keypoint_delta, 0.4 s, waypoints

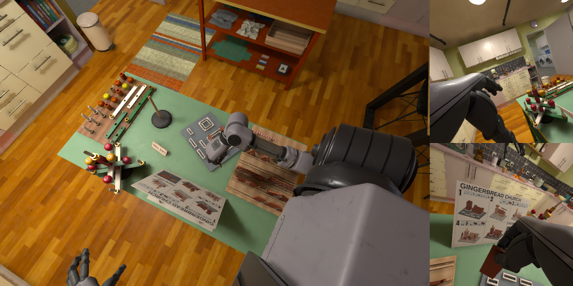R 17 769 212, 11 99 -10, -89 5 -46, 1, tips 15 38 124, 21 54 126, 5 54 125, -12 43 56, -28 40 50. L -324 607 -136, -28 82 50, 79 49 -37, 96, tips 15 12 123, 26 -105 124, 5 -106 125, -16 -106 122, -40 -102 103. Base. Head -59 69. Camera 1001, 0 93 36, 100 0 0

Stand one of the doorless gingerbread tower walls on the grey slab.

R466479591478503493482502511t502516494i499490496m500493497r500500500l500499500 L500500500 B500500500 E500500
